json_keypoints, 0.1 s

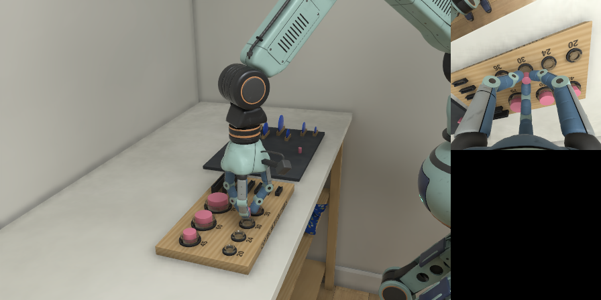R 390 368 61, 0 0 -100, 77 64 0, 12, tips 0 -13 147, 13 8 146, -12 8 147. Base. Camera 122 1093 504, 36 -85 -38, -93 -38 -4
{"arm": {"points": [389.8, 368.4, 180.7, 377.4, 357.7, 60.8, 402.0, 378.5, 60.7], "thumb": [0.0, -13.1, 146.9], "index": [12.6, 7.5, 146.5], "middle": [-12.3, 7.5, 146.8]}, "base": [0.0, 0.0, 0.000]}

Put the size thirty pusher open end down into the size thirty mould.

{"arm": {"points": [389.5, 366.6, 172.5, 381.7, 359.8, 52.5, 397.0, 372.7, 52.5], "thumb": [0.0, -9.7, 145.3], "index": [8.2, 5.0, 144.3], "middle": [-8.0, 4.9, 144.5]}}
